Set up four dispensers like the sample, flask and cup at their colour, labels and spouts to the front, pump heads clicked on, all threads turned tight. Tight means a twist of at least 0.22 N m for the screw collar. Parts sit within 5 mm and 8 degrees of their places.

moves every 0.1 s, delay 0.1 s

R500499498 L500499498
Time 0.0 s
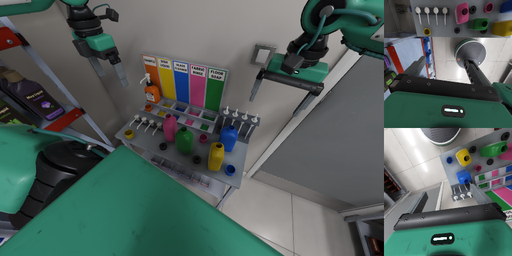C550 R561565325500600500416500554110e628521260 L437560351500600500584500446110e367510289

B502499494
B508495480
B515490462
B521485447
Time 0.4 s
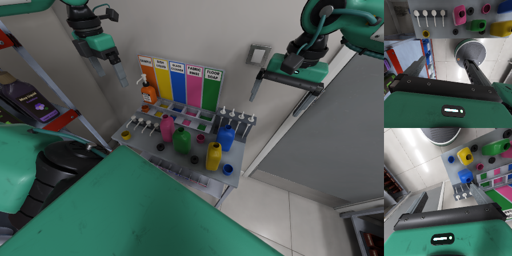C550 R561565325501600500416501554110e628521262 L438560351500600500584500446110e368510287

B524483439
B525483438
B522485445
B516489458
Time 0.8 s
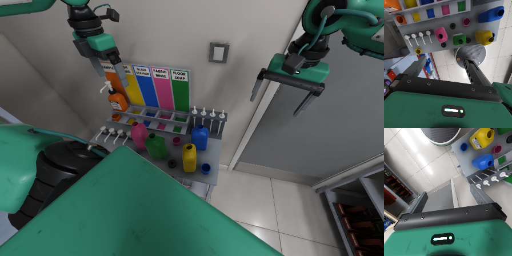C550 R561566325500600499416500554110e625521261 L437560350499600500584500446110e364510285

B508494477
hold
hold
hold
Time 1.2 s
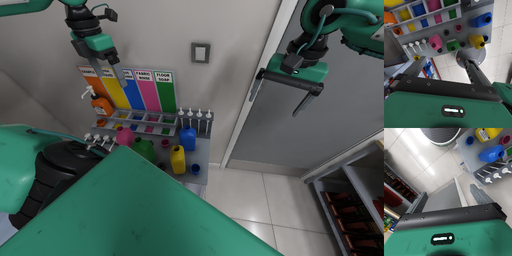C550 R560565324500600500416500554110e627521260 L436559350500600500584500446110e367510288

hold
L504499500
R503500499
hold
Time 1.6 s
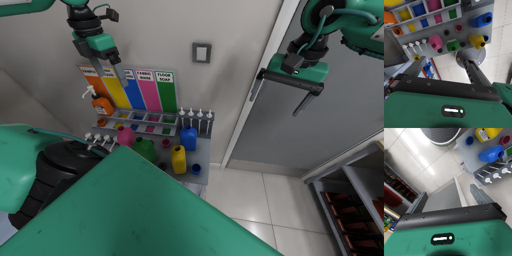C550 R561565325500600499416500554110e628521260 L437560351500600500584500446110e368510289

hold
hold
hold
R501499499 L501498498
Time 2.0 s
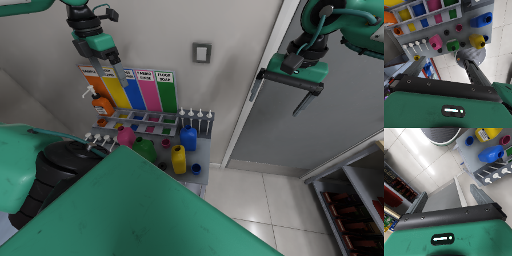C550 R561565325500600499416500554110e628521260 L437560351500600500584500446110e368510289

R501494498e500495501 L501493498e501494502
R500485498e500486501 L500485498e500486502
R500477498e499479501 L500477498e500479502
R500474498e499477501 L500474498e501477502
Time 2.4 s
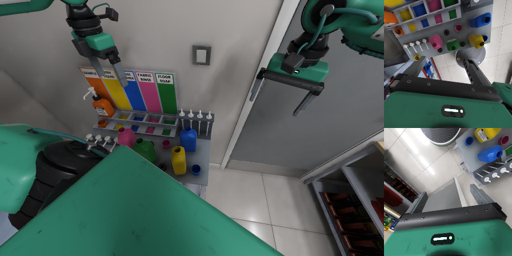C550 R561565325500600499416500554110e628522260 L437559350500600500584500446110e367511289

R500474498e499478501 L500474499e501477502
R501479498e500480501 L500479499e501479503
R501487499e500486501 L501487498e500485503
L501495498e500493503
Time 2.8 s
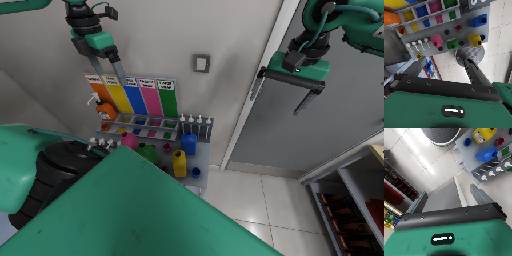C550 R561565325500600499416500554110e628521260 L437559351500600500584500446110e368511289

hold
R500500498
hold
hold
L500499498
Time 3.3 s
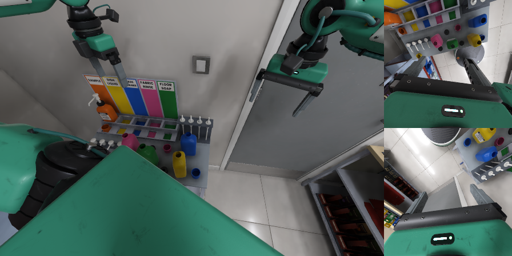C550 R561566325500600499416500554110e628521260 L437560350500600500584500446110e367510289

L500502499500499500500
L499507500499497499500e497510507
L499513501498495498500e493519511
L500518502498493497500e491526514
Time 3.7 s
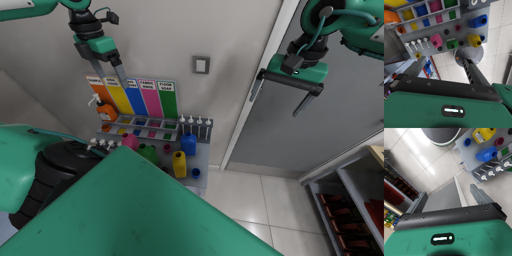C550 R561565325500600499416500554110e628521260 L437561351500600499585499448110e367512290

L502524503498492497500e492530518
L506529503497491497500e492536522
L511533503496490497500e495541528
L516535504496490498500e497545532
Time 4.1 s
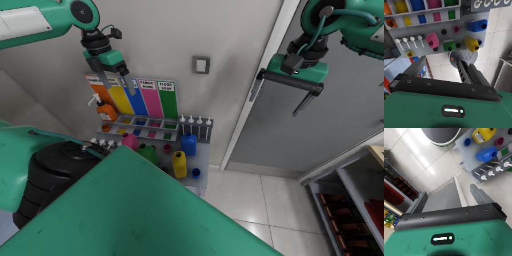C550 R561565325500600499416500554110e628521260 L438573353506600495591493459110e363524296

L522537503496490498500e502546535
L528537502496491499500e508549540
L534535501497492500500e514547543
L540532499498493501500e520542545
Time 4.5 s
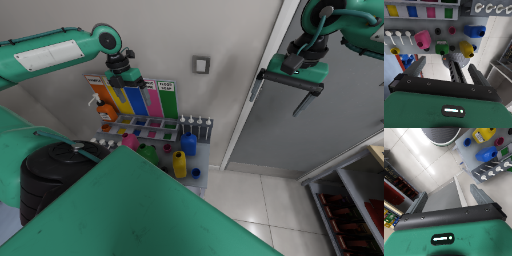C550 R561565325500600499416500554110e628521260 L446587355509599490595489472110e364543310

L543529497499494502500
Re499500501 L545525496500495502500e530533544
L545521495501496503500e533527543
L543516493503497503500e535519539
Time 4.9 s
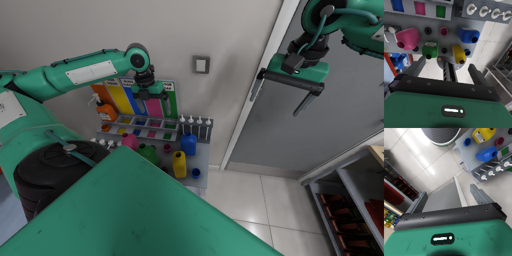C550 R561565325500600499416500554110e628521260 L465601354507599489598491482110e373559328

L540514492504498503500e535514535
R500499498 L536510492505498503500e535510531
L531507493505498503500e533504527
L526504493504499502500e527503521
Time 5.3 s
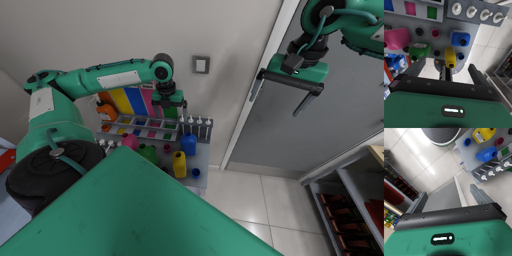C550 R561565324500600499416500554110e628521260 L481607352502600495599497485110e388565343

L521502494504499501500e521502516
L514501495503499501500e518500512
L508501496e510499507
hold
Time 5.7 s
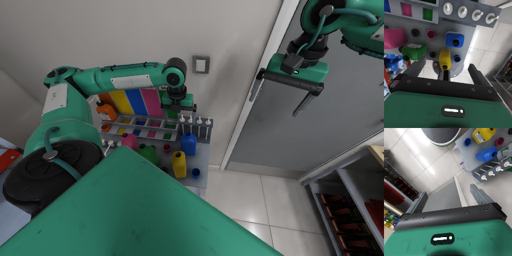C550 R561565324500600499416500554110e627520260 L489608350500600500599500486110e397565350

L501499498
hold
hold
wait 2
L501498498
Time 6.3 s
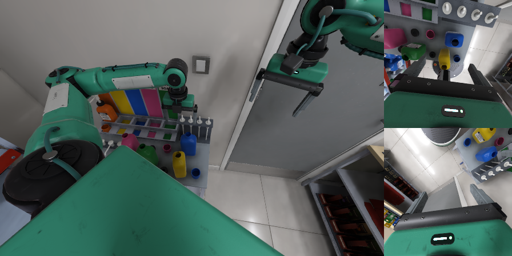C550 R561565324500600499416500554110e627521260 L489609350500600500599500486110e398565350

L501498497
hold
hold
hold
L505505511500497500500
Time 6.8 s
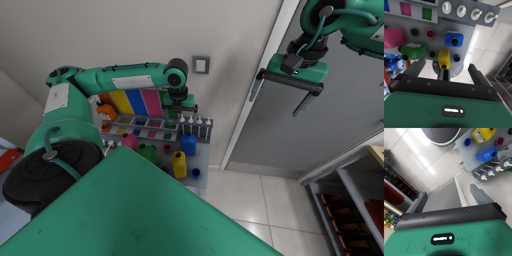C550 R561565324500600499416500554110e627521260 L490608350500600500599500486110e398565351

L510512525500495500460
L515518536500493500460
L517520542501491500460
L517521543501490500460
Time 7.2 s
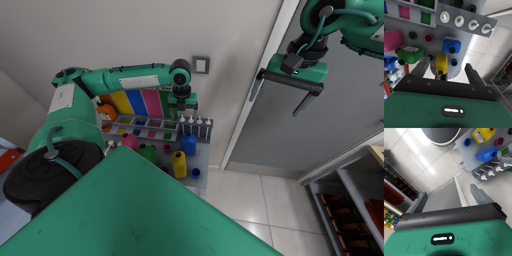C550 R561565325500600499416500554110e628521260 L493613359500600499600500492080e402568353

L517520543501490500468
L517521543501491500500
L518521544501491500500e526508511
L517520542501491500500e526507510
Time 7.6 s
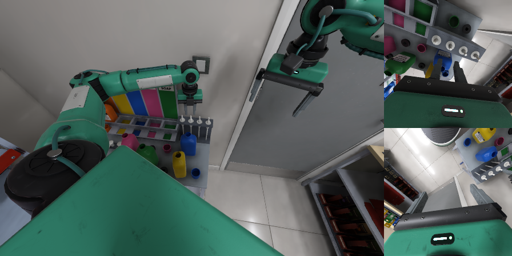C550 R561565324500600499416500554110e627520260 L500622378500600499600500506030e410572356

L516517540501491500500e526507509
L513515531501493500500
L509510523501495500500
L505504512
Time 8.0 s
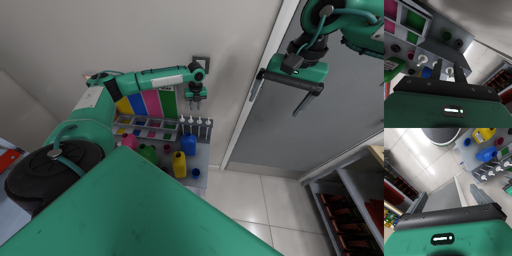C550 R561565324500600499416500554110e627520260 L506630394500600499598501518030e420575360

hold
hold
hold
hold
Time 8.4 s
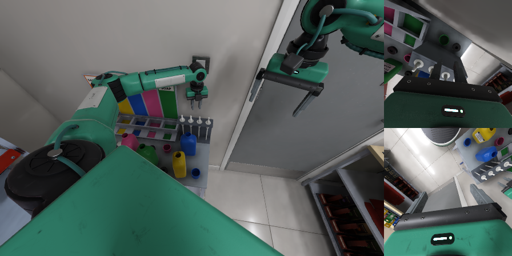C550 R561565324500600499416500554110e627520260 L507632397500600500598500520030e422575361

L501499499
L502499499 B500500501
L505499498 B500500503
L507499498 B500500505
L509498498500501500500 B500500507
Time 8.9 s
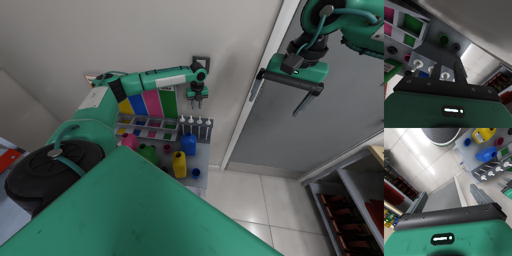C550 R561565324500600499416500554110e627520260 L508632397500600500598500520030e423576361

L511498498500502500500 B500500508
L514498497500503500500 B500500510
L517499496501503500500 B500500512
L519499496501503500500 B500500515
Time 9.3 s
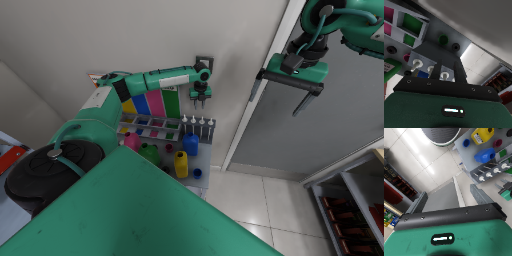C550 R561565324500600499416500554110e627520260 L513632397500600499598500518030e427576362

L521499496500503500500 B500500516
L522499496500504500500 B500500517
L524499495500504500500 B500500519
L526498494500504500500 B500500521
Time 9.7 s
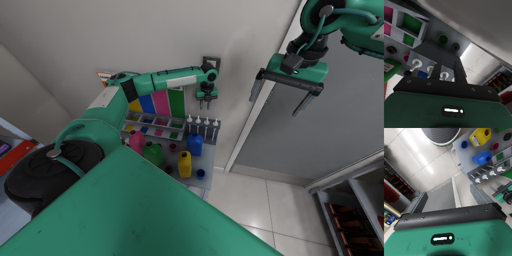C550 R560565324500600499416500554110e627520261 L520632396500600500599500514030e434577363

L528498493500504500500e526499503 B500500521
L529499492501505499500e527498503 B500500522
L530499492501505500500 B500500523
L530499492500505500500 B500500524
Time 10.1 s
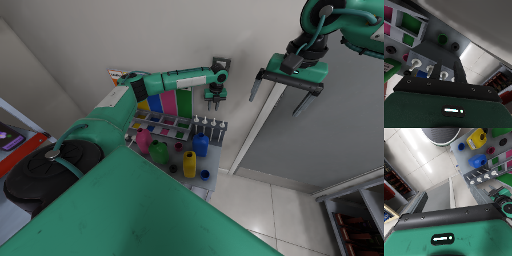C550 R560565324500600499416500554110e627520260 L533632394500600500600500507030e444577365

L531498490500505500500 B500500524
L531499489500505500500 B500500525
L531499489500505500500 B500500525
L531499489500505499500 B500500526
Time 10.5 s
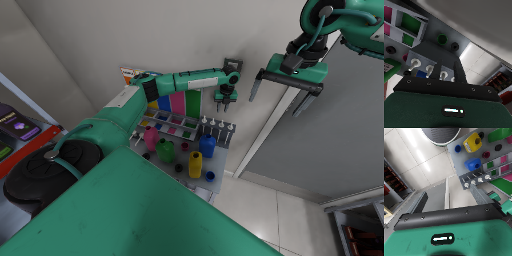C550 R560565324500600499416500554110e627520260 L545632391500600500600500499030e456578365

L531498488500505499500 B500500525
L530498488501505500500 B500500525
L530499487501505500500e530498495 B500500524
L528499487500505500500e531496495 B500500524
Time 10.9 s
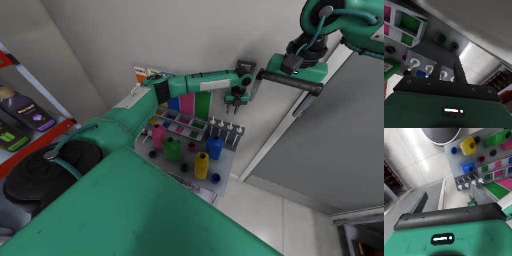C550 R560565324500600499416500554110e627520261 L557632387500600499600500493030e467578363

L527498487500505500500 B500500523
L526498487500505500500 B500500523
L525499486500505500500 B500500522
L523499487500504500500 B500500520
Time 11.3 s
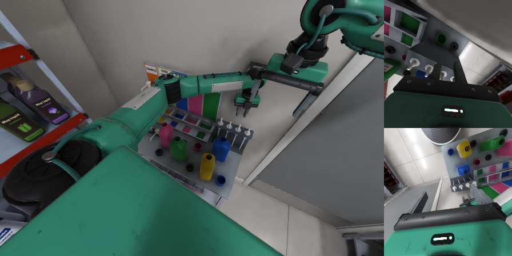C550 R560565324500600499416500554110e627520260 L570632381500600500599500485030e479577361

L521499488501504499500 B500500518
L520499489501504499500 B500500517
L517499489500503500500 B500500516
L515499489500503500500 B500500515
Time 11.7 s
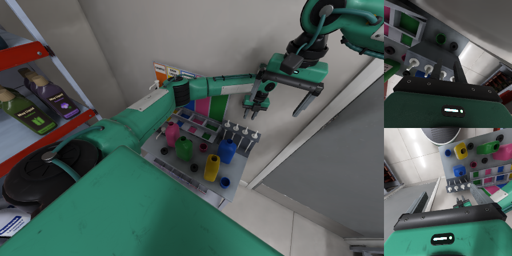C550 R560565324500600499416500554110e627520260 L579632377500600500598500479030e488577358

L513499491 B500500513
L512499492500502500500 B500500511
L509499493500502500500 B500500509
L507498494 B500500507
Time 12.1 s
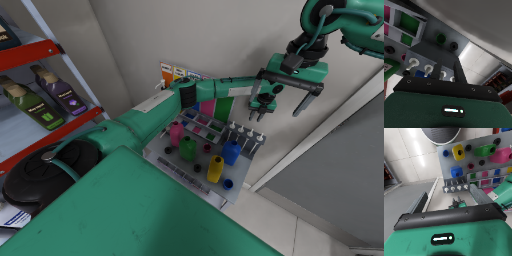C550 R560565324500600499416500554110e627520260 L585632374500600500597500476030e494577356

L504498496500501500500 B500500505
L502499497
hold
L500499499
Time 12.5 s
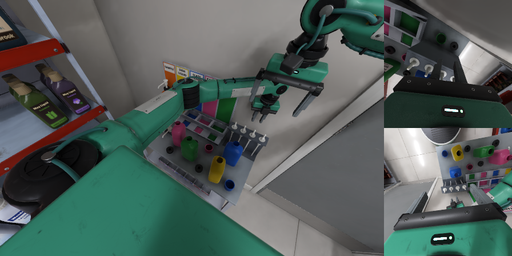C550 R560565324500600499416500554110e627520260 L587632372500600500597500474030e496577355

hold
hold
hold
R503504492498505501500 L491491500500500500493
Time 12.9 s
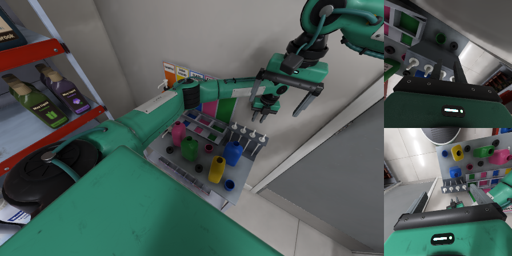C550 R560565324500600499416500554110e627520260 L588632372500600500597500474030e496577354

R508508485496511503500 L480485502
R511512480494515505500 L467490505500500498500
R512513478494516506500 L457501506499501496500
R512514478494517506500 L452510507498502493500
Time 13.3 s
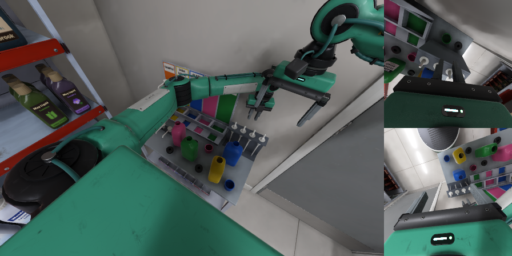C550 R564569319494600494425500567110e631523256 L578628374501600500596499474023e488576358

R512513478494517506490 L452513509497503490500e438514512
R512514478494517507500 L454515512496504487500
R512514478495517507500e519513475 L459515517495504485500
R513514478495518507500 L470514523495504484500
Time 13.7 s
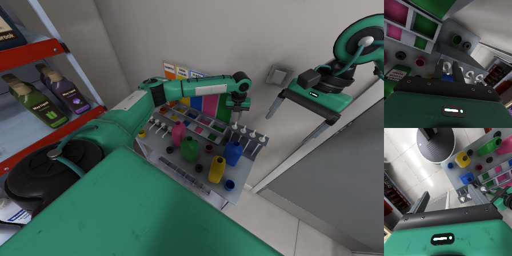C550 R570575310483598489444500583100e639528247 L559634378517598495594482470023e462582363

R513513478496518508500 L482512529495504483500
R513514478496517508500 L492516530494505483500
R514514479497517508500 L498524528494505484500
R513513480497517509500 L501533521495504485500
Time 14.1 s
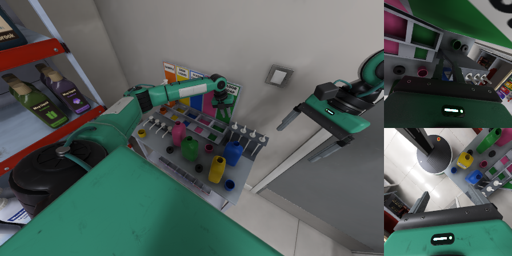C550 R575581301469595489467500594100e648534235 L552641390540591485584458466023e446590362

R513513479498517509500 L502538512495504486500
R513513479499517508500e513515459 L501535504496503489500
R513513480499517508500e511515458 L501526499498502493500
R512512481500517509500e508515458 L501513498499501496500
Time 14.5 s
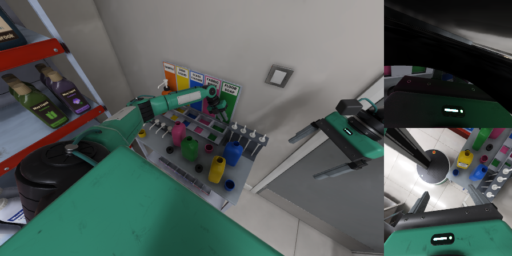C550 R581587293456590496491500600100e654541218 L553655395554581477573441466023e445600357

R513513481500517509500
R513513481501517508500
R513513481501518508500
R513513481502518509500
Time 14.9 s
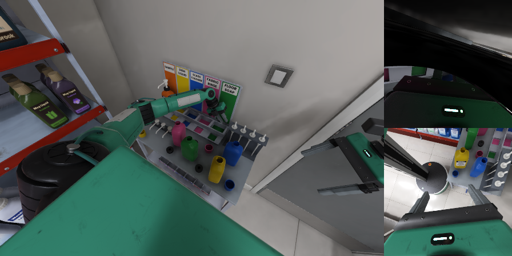C550 R586593286446583509516500599100e656548199 L553658395556580476572439466023e446603356

R514513482502517509500
R514512482503517508500
R514512482503517507500
R514512482504517507500
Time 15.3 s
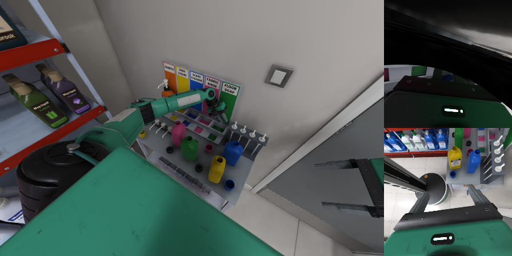C550 R593598279440576527541500591100e655554178 L553658395556580476572440466023e446603356

R514513483504517507500
R515513483505518507500
R516512483505518507500
R516512482506517506500
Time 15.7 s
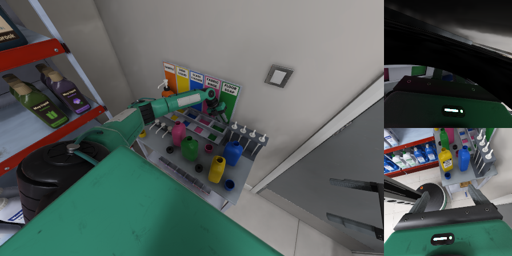C550 R598603273441568544560500580100e648558157 L553657395556580476572440466023e446603357

R516512482506517506500
R515512483506517506500
R516512483507517505500
R517512483507517504500e473500468 Le503500500
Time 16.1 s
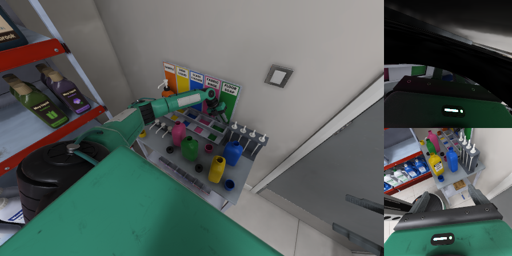C550 R606610265450557565580501560100e637558140 L553657395556580476572440466023e446603357

R517512482507518504500
R517512482508518504500
R517513481508517503500
R518512481508517502500
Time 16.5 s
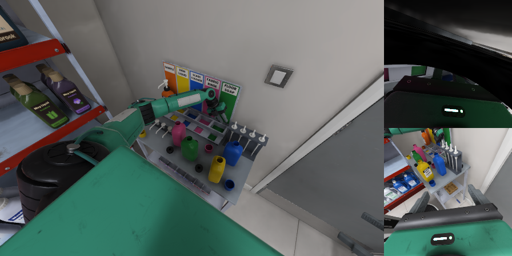C550 R613615259464548580591500541100e625559126 L553658395556580476572440466023e446603357

R518512481508517502500
R518511482508517502500
R516510483507516501500
R513509486506513501500
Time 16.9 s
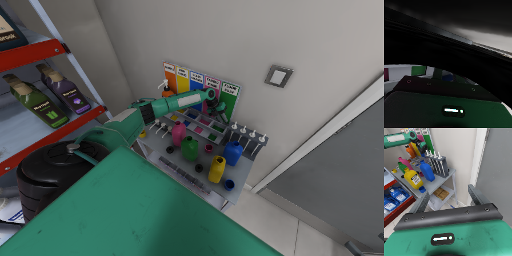C550 R621620252484536592598500518100e611567116 L553658395556580476572440466023e446603357

R509506490505509500500
R505503494503505500500
hold
hold
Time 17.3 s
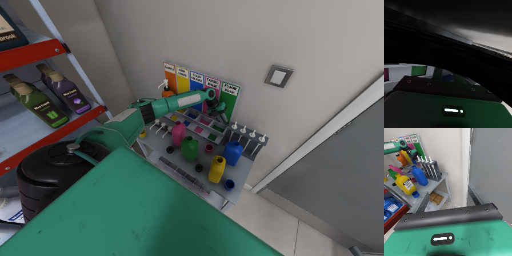C550 R626623247497529596600500503100e599577111 L553658396556580476572440466023e447603357

hold
hold
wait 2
R497498499 L497499500
hold
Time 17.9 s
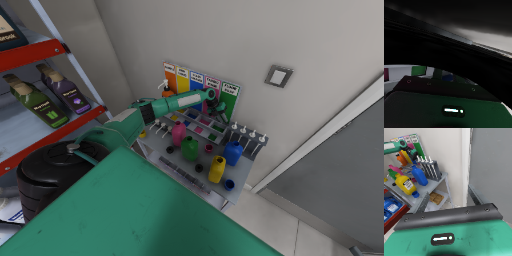C550 R626623247497529596600500503100e599576111 L553658396556580476572440466023e446603357

L498499500
hold
hold
L513505493
L527511485
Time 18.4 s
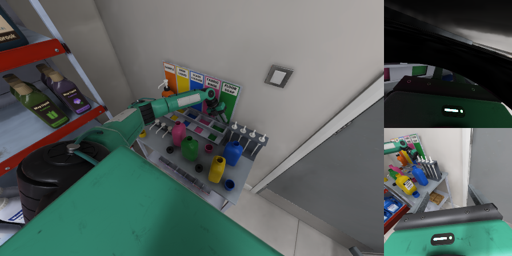C550 R626623247497529596600500503100e599576111 L553658396556580476572440466023e446603357

L539517478e532508496
L542518477501501500500e535508495
L539519479e535509493
L530521483e530510491
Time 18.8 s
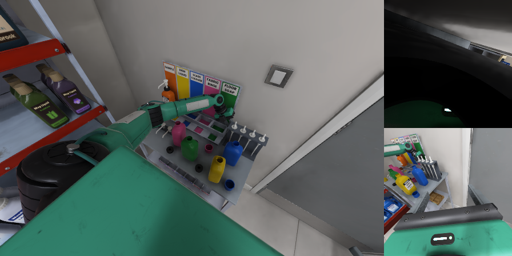C550 R626623247497529596600500503100e599576111 L565663390556580476572440465023e458606355

L516526490e522511490
L505531496e516512490
L500527499
L502529499502499499477
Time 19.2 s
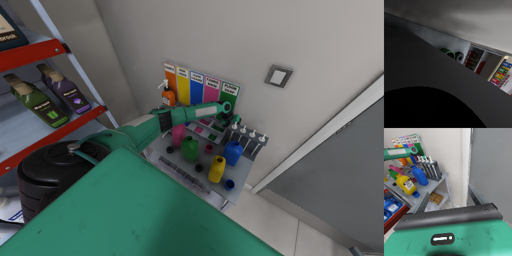C549 R626623247497529596600500503100e599576111 L576673385555580475572440465023e468609353

L504526500
hold
hold
hold
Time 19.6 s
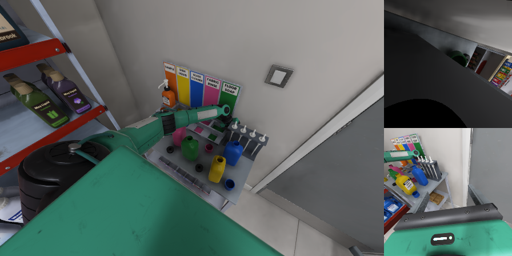C549 R626623247497529596600500503100e600576111 L576679384554580473572439466000e471612350

L497494500
L497492500
L499480500
L499466501
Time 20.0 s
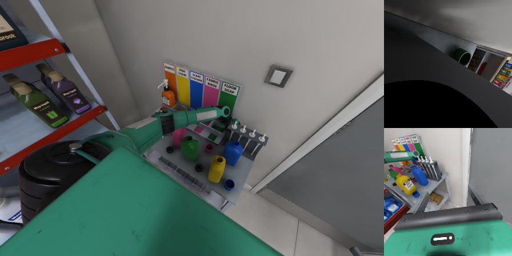C549 R626622247497529596600500503100e599576111 L576679384556580476572440465000e469612350

L500449500
L502433499e494471517
L501426498e501464519
L499441498e502470515
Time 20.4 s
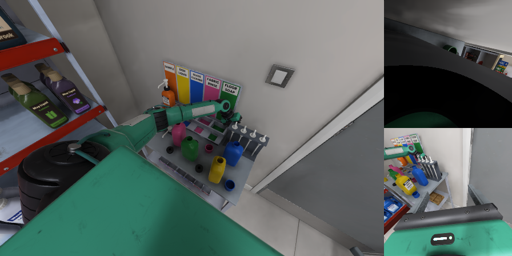C550 R626622247497529596600500503100e599576110 L576662384560577479568437463000e461607354

L495445501498500505500e497473513
R499499502 L488446502500500505500e492472513
L474451501502500508500
L461458500504500510500
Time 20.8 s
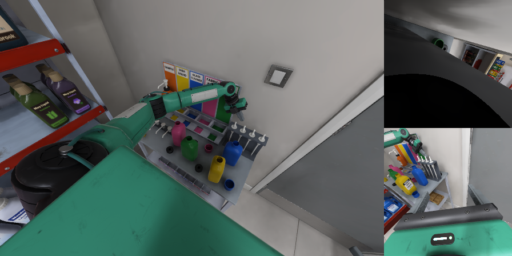C550 R626623247497529596600500503100e599576110 L574639384554581478573442464000e458595360

L450471501505500511500
L444482502505500511500
L442491502504500511500
L443498502504500511500e463485500
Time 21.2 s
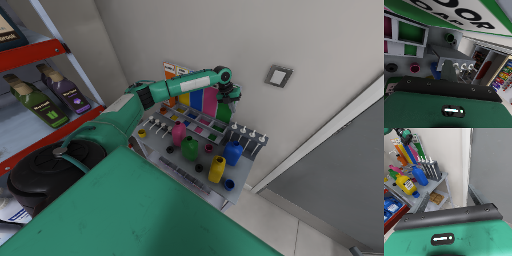C549 R626623247497529596600500503100e599576111 L559626385543589483580454461000e446586364

L450514501504500512500
L460530501505501512500
L474546500504501512500
L486553501504500511500
